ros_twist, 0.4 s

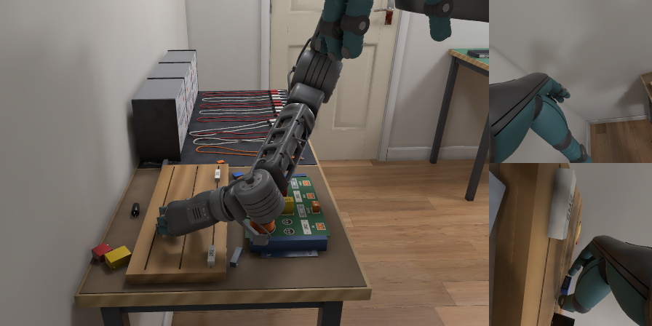R 544 -181 34, 9 -86 -50, 99 10 0, 22, tips 15 21 124, 15 73 125, 6 43 74, -10 40 66. L 449 242 459, 0 0 -100, -100 0 0, 96, tips 15 12 123, 21 -106 124, 4 -106 125, -13 -107 122. Base. Camera 702 497 514, -38 -81 -45, -90 43 -1

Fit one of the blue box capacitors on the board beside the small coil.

right_twist: {linear: {x: 0.000, y: 0.000, z: 0.000}, angular: {x: 0.00, y: 0.00, z: 0.00}}
right_gripper: {position: 0.014}
right_thumb: {thumb_x: 0.002, thumb_y: 0.008, thumb_z: -0.001}
right_index: {index_x: 0.000, index_y: -0.008, index_z: 0.001}
right_middle: {middle_x: 0.001, middle_y: 0.000, middle_z: 0.004}
right_ring: {ring_x: 0.000, ring_y: 0.000, ring_z: 0.002}
left_twist: {linear: {x: 0.000, y: 0.000, z: 0.000}, angular: {x: 0.00, y: 0.00, z: 0.00}}
left_gripper: {position: 0.096}
left_thumb: {thumb_x: 0.000, thumb_y: 0.000, thumb_z: 0.000}
left_index: {index_x: 0.000, index_y: 0.000, index_z: 0.000}
left_middle: {middle_x: 0.000, middle_y: 0.000, middle_z: 0.000}
left_ring: {ring_x: 0.000, ring_y: 0.000, ring_z: 0.000}
cmd_vel: {linear: {x: 0.000, y: 0.000}, angular: {z: 0.000}}
